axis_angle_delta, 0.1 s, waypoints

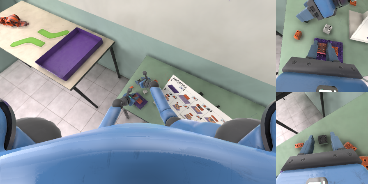R 588 -12 40, 60 44 -67, 59 -81 0, 55. L 433 19 50, 53 -50 -68, -69 -73 0, 30. Base. Camera 90 0 891, 41 0 -91, 0 -100 0

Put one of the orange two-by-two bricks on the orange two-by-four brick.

right position: 0.5 0.4 -1.7; rotation: -0.17 0.99 0.01 0.1
left position: 0.0 0.0 -0.2; rotation: 0.43 0.90 -0.10 1.0; gripper: 0.0
base: -0.1 -0.1 0.0
